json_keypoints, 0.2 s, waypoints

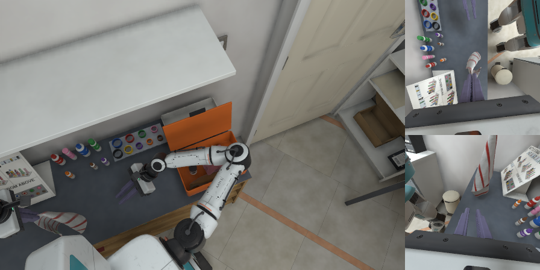R 370 -112 157, 12 81 -58, 99 -16 -1, 20. L 438 120 360, 6 0 -100, -98 21 -6, 2. Base. Camera -13 -242 1281, 31 -26 -91, -65 -76 -1
{"right": {"points": [354.8, -208.6, 226.4, 349.9, -108.7, 157.1, 389.2, -114.9, 156.8]}, "left": {"points": [430.9, 120.5, 479.9, 427.6, 122.3, 359.5, 449.0, 117.6, 360.8]}, "base": [0.0, 0.0, 0.000]}

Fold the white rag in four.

{"right": {"points": [354.4, -208.1, 226.8, 350.0, -108.5, 157.1, 389.3, -114.9, 156.9]}, "left": {"points": [415.5, 92.4, 484.6, 415.3, 92.9, 364.1, 437.7, 88.3, 366.2]}}
